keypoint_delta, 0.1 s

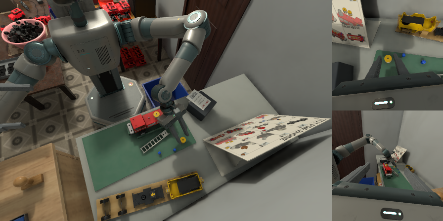R -433 461 228, 98 13 17, 17 3 -98, 128. L 137 711 204, 45 75 -49, -73 0 -68, 44. Base. Camera 1556, 7 90 44, 100 -8 0

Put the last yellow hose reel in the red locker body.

R501500500500500499500500499 L507519493499500500499500499 B500500500
